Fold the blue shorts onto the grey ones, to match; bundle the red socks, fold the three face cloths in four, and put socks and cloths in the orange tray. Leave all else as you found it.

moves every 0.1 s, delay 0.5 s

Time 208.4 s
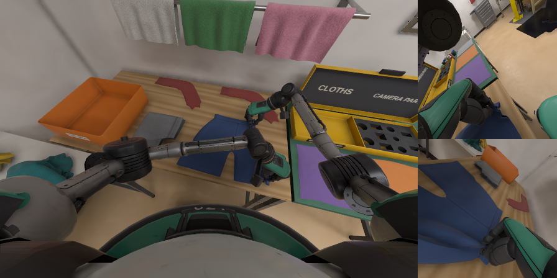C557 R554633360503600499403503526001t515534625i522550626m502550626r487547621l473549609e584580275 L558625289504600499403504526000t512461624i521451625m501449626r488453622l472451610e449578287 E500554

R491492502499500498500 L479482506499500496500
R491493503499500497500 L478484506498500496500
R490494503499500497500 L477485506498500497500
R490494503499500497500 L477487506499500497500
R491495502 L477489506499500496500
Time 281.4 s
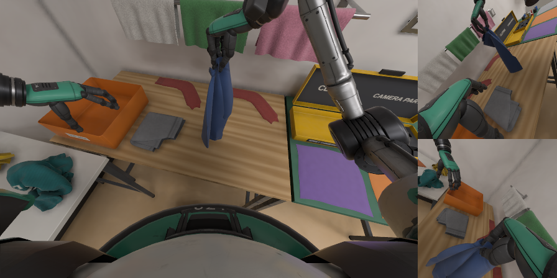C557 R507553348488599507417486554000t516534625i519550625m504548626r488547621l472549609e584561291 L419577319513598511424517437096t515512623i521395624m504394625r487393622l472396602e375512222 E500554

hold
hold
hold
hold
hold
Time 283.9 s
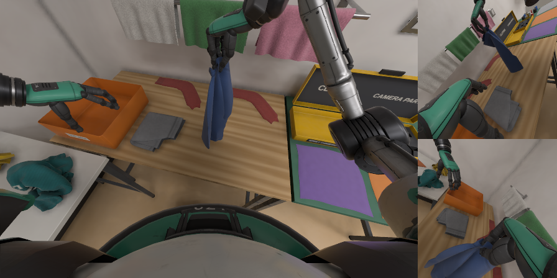C557 R507553348488599507417486554000t516534625i519550625m504548626r488547621l472549609e584561291 L419577319513598511424517437096t515512623i521395624m504394625r487393622l472396602e375512222 E500554

hold
hold
hold
hold
hold
hold
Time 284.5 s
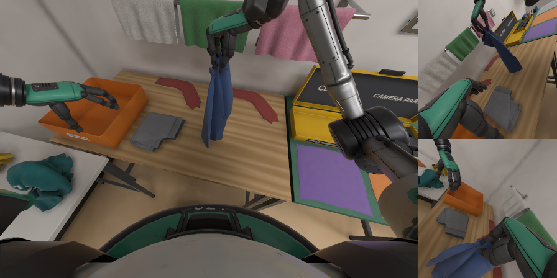C557 R507553348488599507417486554000t516534625i519550625m504548626r488547621l472549609e584561291 L419577319513598511424517437096t515512623i521395624m504394625r487393622l472396602e375512222 E500554

hold
hold
hold
hold
hold
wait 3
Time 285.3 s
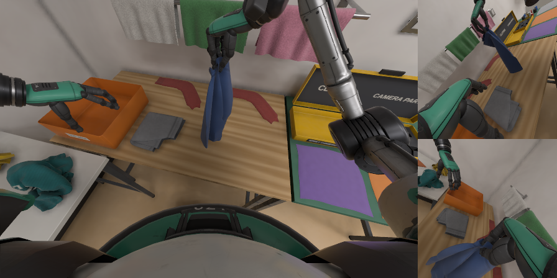C557 R507553348488599507417486554000t516534625i519550625m504548626r488547621l472549609e584561291 L419577319513598511424517437096t515512623i521395624m504394625r487393622l472396602e375512222 E500554

hold
hold
hold
hold
hold
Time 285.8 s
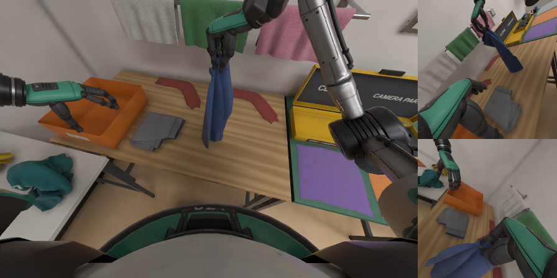C557 R507553348488599507417486554000t516534625i519550625m504548626r488547621l472549609e584561291 L419577319513598511424517437096t515512623i521395624m504394625r487393622l472396602e375512222 E500554

hold
hold
hold
hold
hold
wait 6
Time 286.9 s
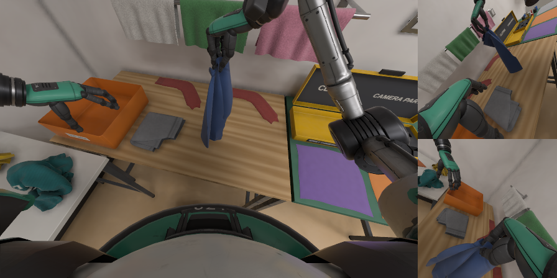C557 R507553348488599507417486554000t516534625i519550625m504548626r488547621l472549609e584561291 L419577319513598511424517437096t515512623i521395624m504394625r487393622l472396602e375512222 E500554

hold
hold
hold
hold
hold
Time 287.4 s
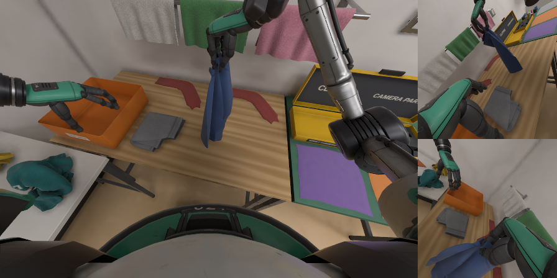C557 R507553348488599507417486554000t516534625i519550625m504548626r488547621l472549609e584561291 L419577319513598511424517437096t515512623i521395624m504394625r487393622l472396602e375512222 E500554

hold
hold
hold
hold
hold
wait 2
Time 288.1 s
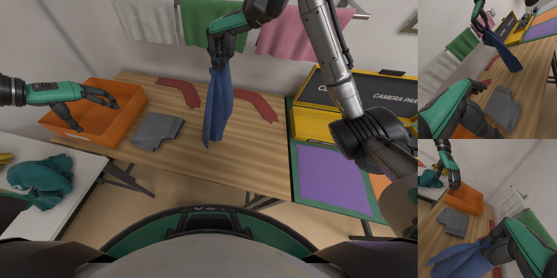C557 R507553348488599507417486554000t516534625i519550625m504548626r488547621l472549609e584561291 L419577319513598511424517437096t515512623i521395624m504394625r487393622l472396602e375512222 E500554

hold
hold
hold
hold
hold
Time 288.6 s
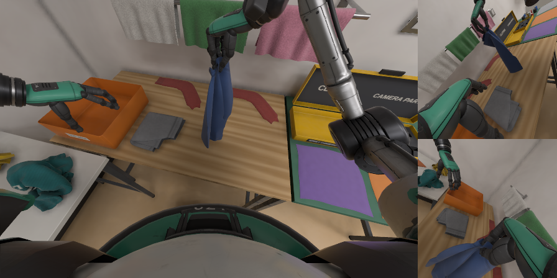C557 R507553348488599507417486554000t516534625i519550625m504548626r488547621l472549609e584561291 L419577319513598511424517437096t515512623i521395624m504394625r487393622l472396602e375512222 E500554

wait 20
R504497497e506497499
R508495495
R512493493500501500500
R513491492
R513491491500501500500
R513492491500501500500
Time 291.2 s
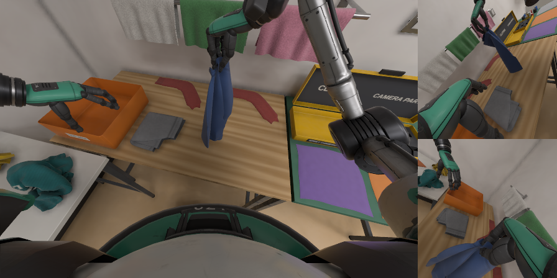C557 R507553348488599507417486554000t516534625i519550625m504548626r488547621l472549609e585560291 L419577319513598511424517437096t515512623i521395624m504394625r487393622l472396602e375512222 E500554

R512493492500501500500
R509494494500501500500
R505496497
R502498499
hold
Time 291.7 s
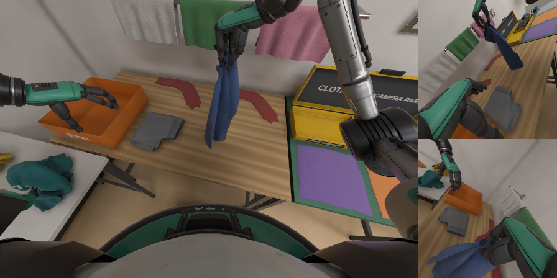C557 R513549344488599508418486555000t516534625i519550625m504548626r488547621l472549609e590559289 L419577319513598511424517437096t515512623i521395624m504394625r487393622l472396602e375512222 E500554

hold
hold
B500501501
B503505510
B508513525
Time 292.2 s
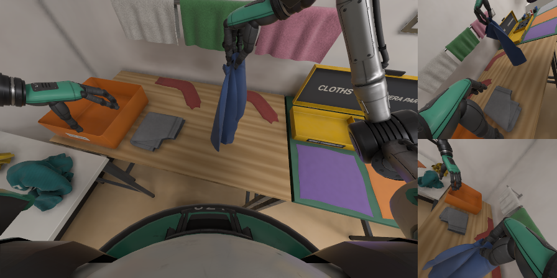C557 R516547342488599508418486556000t516534625i519550625m504548626r488547621l472549609e592559288 L419577319513598511424517437096t515512623i521395624m504394625r487393622l472396602e375512222 E500554

B513521542
B516529555
B518533564
B519535567
B518533564
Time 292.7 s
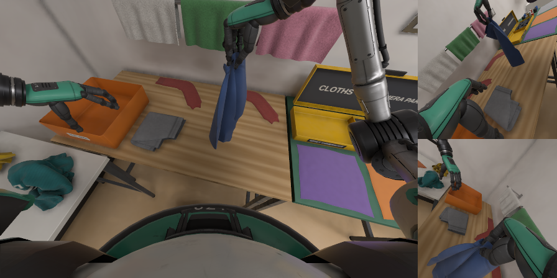C557 R516547342488599508418486556000t516534625i519550625m504548626r488547621l472549609e589559290 L419576319513599511424517437096t515512623i521395624m504394625r487393622l472396602e373512221 E500554

B516528555
B512520541
B507512523
hold
hold
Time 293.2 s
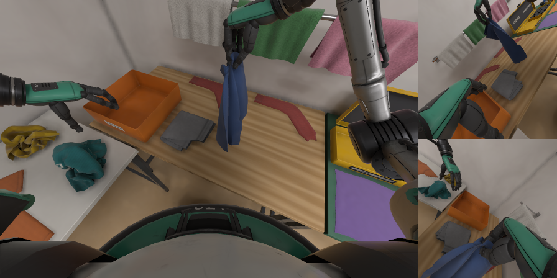C557 R516547341488599508418486556000t516534625i519550625m504547625r488547621l472549609e589559290 L419577319514598511424517437096t515512623i521395624m504394625r487393622l472396602e374512219 E500554

hold
hold
hold
hold
hold
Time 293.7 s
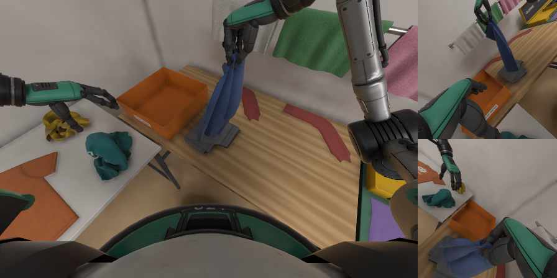C557 R517547342489599508418486556000t517534625i519550625m504547625r488547621l472549609e592559288 L419577319514598511424518437096t515512623i521395624m504394625r487393622l472396602e375512221 E500554

hold
hold
hold
hold
hold
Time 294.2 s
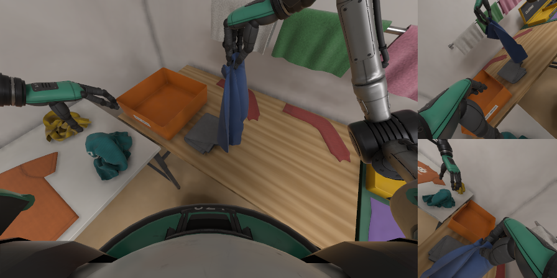C557 R517547342489599508418486556000t517534625i519550625m504547625r488547621l472549609e592559288 L419577319514598511424517437096t515512623i521395624m504394625r487393622l472396602e375512221 E500554

hold
hold
hold
hold
hold
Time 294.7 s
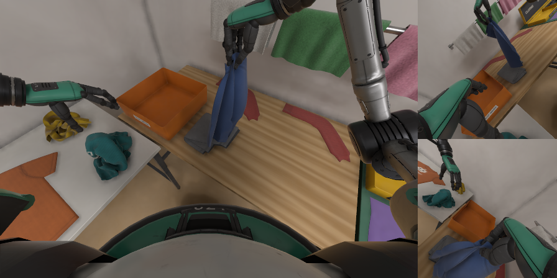C557 R516547342488599508418486556000t517534625i519550625m504547625r488547621l472549609e592559288 L419577319513598511424517437096t515512623i521395624m504394625r487393622l472396602e375512221 E500554

hold
hold
hold
hold
hold
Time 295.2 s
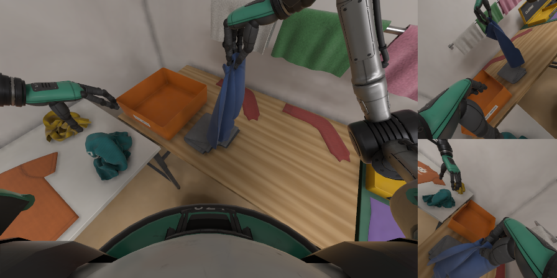C557 R516547342488599508418486556000t517534625i519550625m504547625r488547621l472549609e592559288 L419577319513598511424517437096t515512623i521395624m504394625r487393622l472396602e375512222 E500554

hold
hold
hold
hold
hold
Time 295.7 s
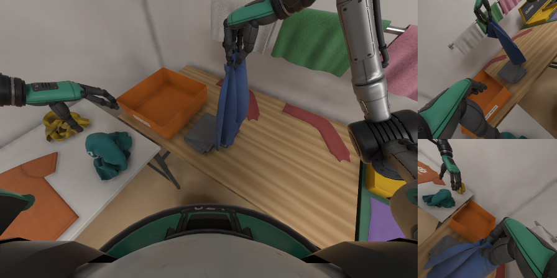C557 R516547342488599508418486556000t517534625i519550625m504547625r488547621l472549609e592559288 L419577319513598511424517437096t515512623i521395624m504394625r487393622l472396602e375512222 E500554

hold
hold
hold
hold
hold
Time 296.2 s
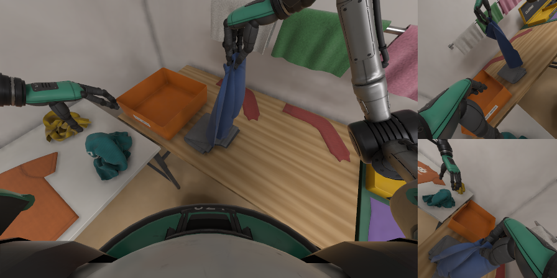C557 R516547342488599508418486556000t517534625i519550625m504547625r488547621l472549609e592559288 L419577319513598511424517437096t515512623i521395624m504394625r487393622l472396602e375512222 E500554

hold
hold
hold
hold
hold
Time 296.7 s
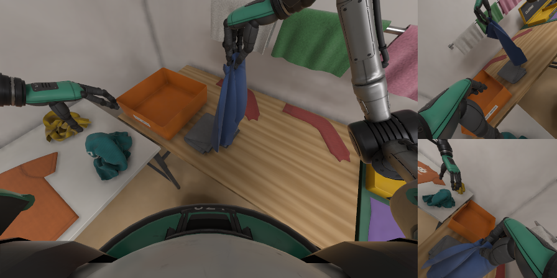C557 R516547342488599508418486556000t517534625i519550625m504547625r488547621l472549609e592559288 L419577319513598511424517437096t515512623i521395624m504394625r487393622l472396602e375512222 E500554

hold
hold
hold
hold
hold
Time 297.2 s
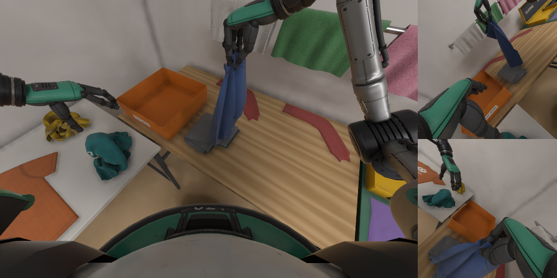C557 R516547342488599508418486556000t517534625i519550625m504547625r488547621l472549609e592559288 L419577319513598511424517437096t515512623i521395624m504394625r487393622l472396602e375512222 E500554

hold
hold
hold
hold
hold
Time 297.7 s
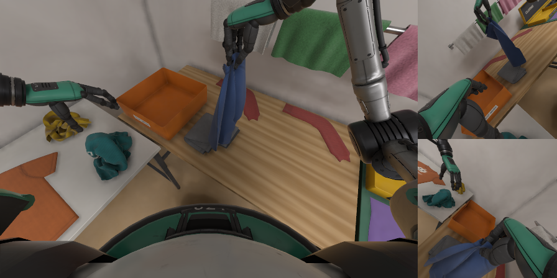C557 R516547342488599508418486556000t517534625i519550625m504547625r488547621l472549609e592559288 L419577319513598511424517437096t515512623i521395624m504394625r487393622l472396602e375512222 E500554

hold
hold
hold
hold
hold
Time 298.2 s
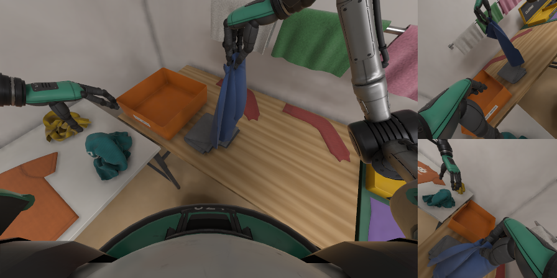C557 R516547342488599508418486556000t517534625i519550625m504547625r488547621l472549609e592559288 L419577319513598511424517437096t515512623i521395624m504394625r487393622l472396602e375512222 E500554

hold
hold
hold
hold
hold
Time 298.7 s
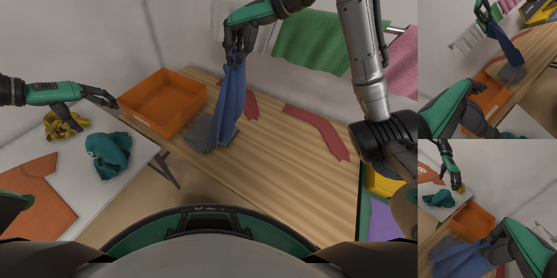C557 R516547342488599508418486556000t517534625i519550625m504547625r488547621l472549609e592559288 L419577319513598511424517437096t515512623i521395624m504394625r487393622l472396602e375512222 E500554

hold
hold
hold
hold
hold
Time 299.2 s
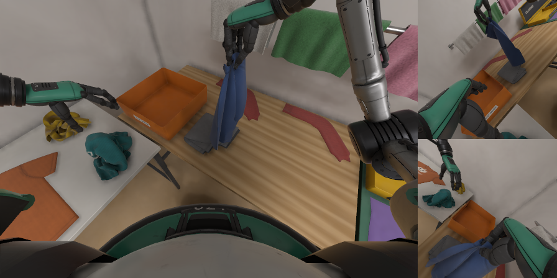C557 R516547342488599508418486556000t517534625i519550625m504547625r488547621l472549609e592559288 L419577319513598511424517437096t515512623i521395624m504394625r487393622l472396602e375512222 E500554

hold
hold
hold
hold
hold
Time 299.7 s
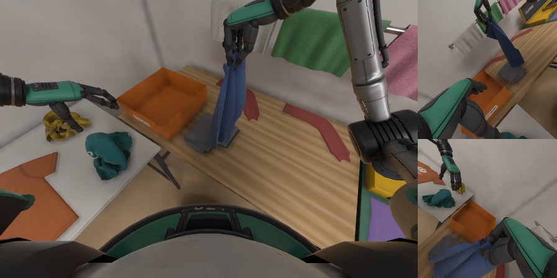C557 R516547342488599508418486556000t517534625i519550625m504547625r488547621l472549609e592559288 L419577319513598511424517437096t515512623i521395624m504394625r487393622l472396602e375512222 E500554

hold
hold
hold
hold
hold
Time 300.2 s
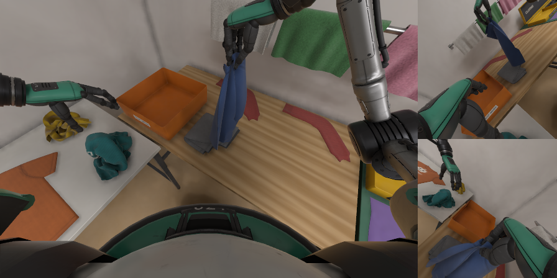C557 R516547342488599508418486556000t517534625i519550625m504547625r488547621l472549609e592559288 L419577319513598511424517437096t515512623i521395624m504394625r487393622l472396602e375512222 E500554

hold
hold
hold
hold
hold
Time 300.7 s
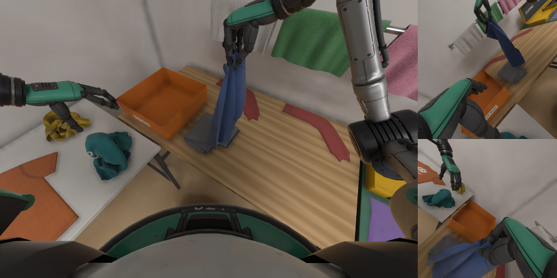C557 R516547342488599508418486556000t517534625i519550625m504547625r488547621l472549609e592559288 L419577319513598511424517437096t515512623i521395624m504394625r487393622l472396602e375512222 E500554

hold
hold
hold
hold
hold
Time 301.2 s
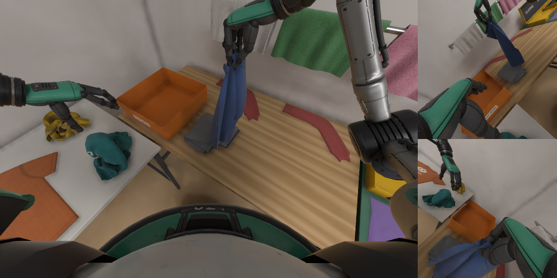C557 R516547342488599508418486556000t517534625i519550625m504547625r488547621l472549609e592559288 L419577319513598511424517437096t515512623i521395624m504394625r487393622l472396602e375512222 E500554

hold
hold
hold
hold
hold
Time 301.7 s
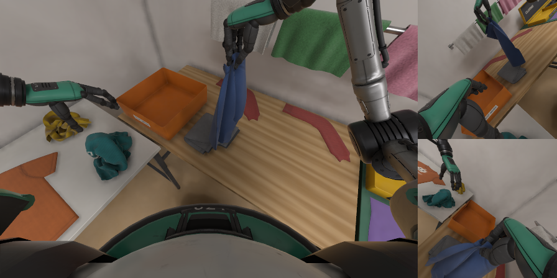C557 R516547342488599508418486556000t517534625i519550625m504547625r488547621l472549609e592559288 L419577319513598511424517437096t515512623i521395624m504394625r487393622l472396602e375512222 E500554

hold
hold
hold
hold
hold
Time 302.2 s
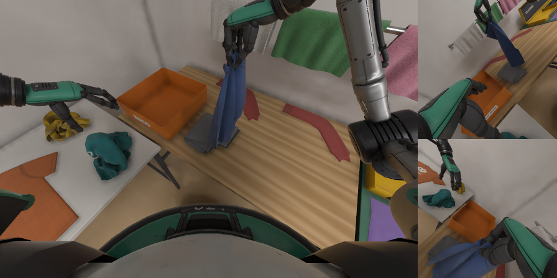C557 R516547342488599508418486556000t517534625i519550625m504547625r488547621l472549609e592559288 L419577319513598511424517437096t515512623i521395624m504394625r487393622l472396602e375512222 E500554

hold
hold
hold
hold
hold
